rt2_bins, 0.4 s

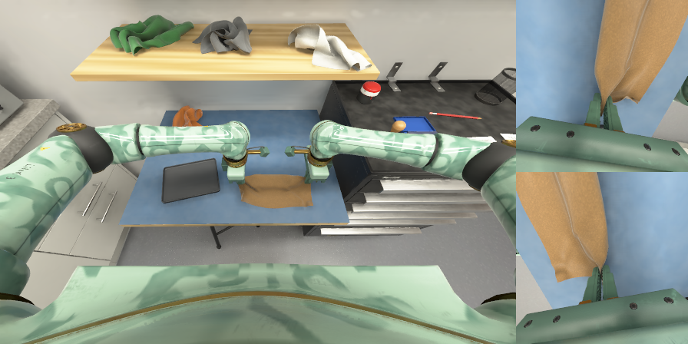R 428 -176 852, 0 0 -100, 100 0 0, 5. L 426 63 853, 0 0 -100, -100 0 0, 7. Base. Head 0 58. Camera 128 0 1381, 53 0 -85, 0 -100 0

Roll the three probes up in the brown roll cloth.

0 128 128 141 128 122 129 239 129 128 140 128 123 128 240 128 128 128 128 128
